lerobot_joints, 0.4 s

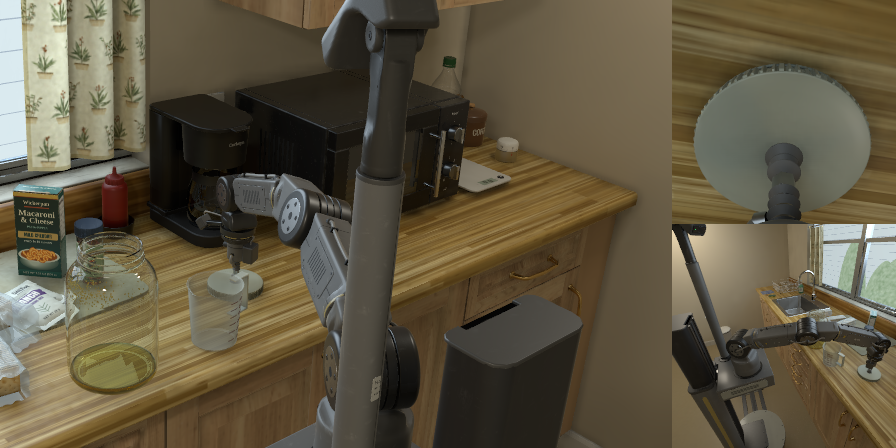R joints 30 71 22 41 -22 70 140, 672 -250 17, 0 0 -100, 42 -91 0, 0. Torso joints 551. Base. Camera -711 869 973, 64 -65 -42, -68 -73 7
{"j1.pos": 29.9, "j2.pos": 71.2, "j3.pos": 22.0, "j4.pos": 41.3, "j5.pos": -22.1, "j6.pos": 70.3, "j7.pos": 140.3, "grip.pos": 0, "t1.pos": 551.0, "forward.pos": 0.0, "left.pos": 0.0, "turn_left.pos": 0.0}

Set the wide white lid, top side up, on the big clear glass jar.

{"j1.pos": 32.1, "j2.pos": 62.4, "j3.pos": 24.4, "j4.pos": 50.2, "j5.pos": -23.5, "j6.pos": 67.5, "j7.pos": 141.3, "grip.pos": 0, "t1.pos": 550.7, "forward.pos": 0.0, "left.pos": 0.0, "turn_left.pos": 0.0}
